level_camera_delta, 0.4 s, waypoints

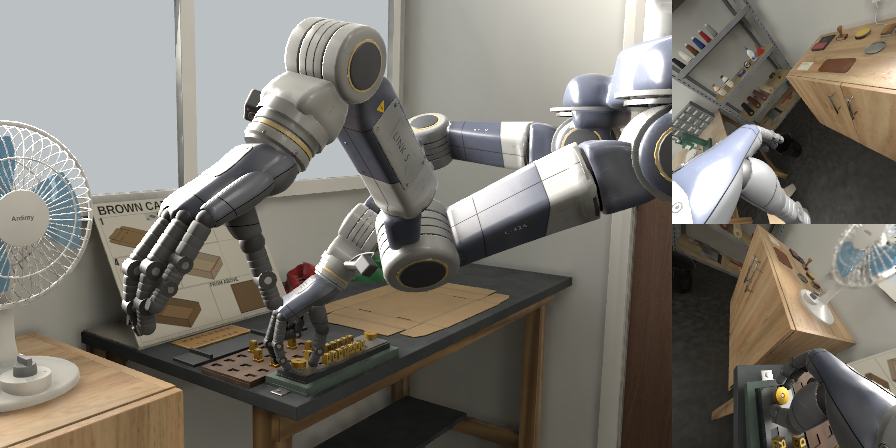R -56 363 1033, 1 100 1, -97 1 -25, 29, tips 15 25 124, 24 69 125, 7 68 125, -10 41 66, -22 39 59. L -105 143 542, 0 100 0, 85 0 52, 96, tips 15 12 123, 21 -106 124, 4 -106 125, -13 -107 122, -28 -104 102. Base. Camera 406, 0 13 99, 100 -1 0

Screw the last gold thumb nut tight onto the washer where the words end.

R500498501499486501499t500499500i499499500m500500500r500500499l500500500 L500500499 B500500500
